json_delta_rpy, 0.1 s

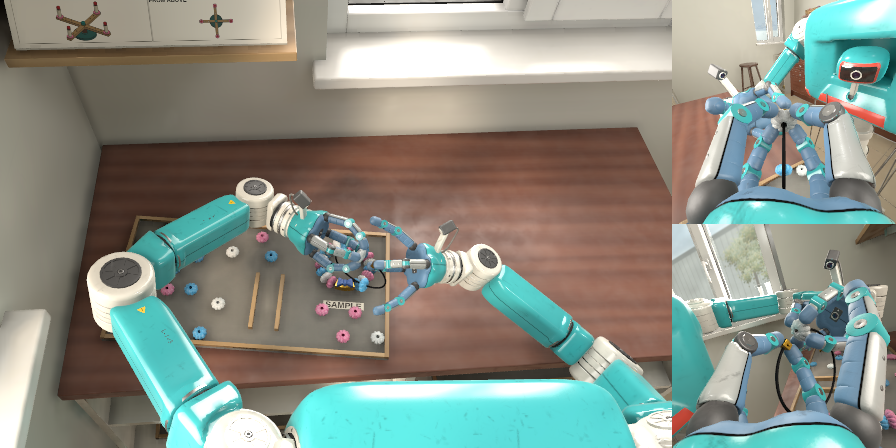R 389 74 199, -18 92 35, 39 40 -83, 6, tips 0 -9 123, 75 0 122, 0 10 123, -75 0 122. L 406 106 208, -53 -84 3, -62 42 67, 20, tips 0 17 122, 17 0 123, 0 -16 123, -17 0 122. Base. Camera -138 196 1080, 57 -5 -82, -3 -100 4

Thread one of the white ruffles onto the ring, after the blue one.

{"right": {"grip": 0.00}, "left": {"position": {"x": 1.6, "y": 2.5, "z": -0.9}, "rotation": {"roll": -2.5, "pitch": 1.4, "yaw": -0.5}, "grip": 0.05}}
